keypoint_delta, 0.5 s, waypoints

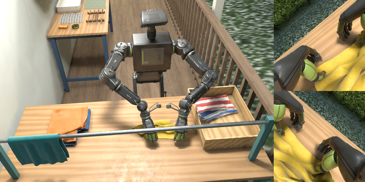R 72 1290 1008, 14 99 0, 27 -4 -96, 40, tips 14 20 125, 21 74 125, 4 74 125, -13 75 122, -27 77 109. L 214 1290 1008, -14 99 -1, 16 3 99, 40, tips 15 -19 124, 21 -74 125, 4 -75 125, -13 -75 122, -28 -77 110. Base. Camera 2119, -2 66 75, 100 3 0

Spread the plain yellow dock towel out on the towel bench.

R500502507498500505501500496t500500500i500500500m500500500r500500500l500500500 L500502501499499495500500504t500500500i500500500m500500500r500500500l500500500
